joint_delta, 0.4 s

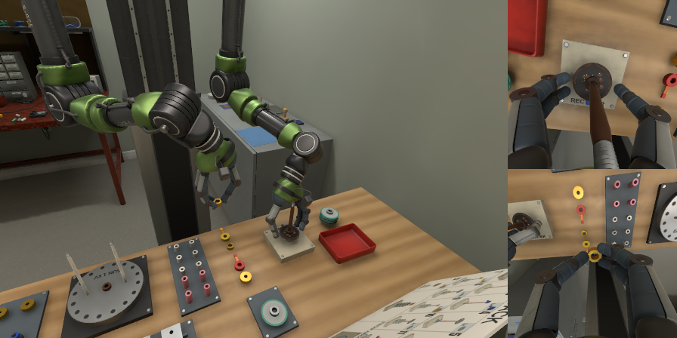R joints -36 -6 109 32 -79 126, 355 53 193, 0 0 -100, 1 -100 0, 12, tips 0 -13 145, 12 15 147, -12 15 147. L joints 20 -15 93 43 -82 62, 386 243 55, 21 0 -98, 8 -100 2, 64, tips 0 41 146, 12 -40 146, -12 -40 147. Torso joints 830. Base. Camera 821 -75 561, -78 37 -51, 41 91 3

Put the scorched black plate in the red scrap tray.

R500500500500500500488t500509497i500492497m500493498 L502500493503506494499t500498500i500502500m500502500 B500500500
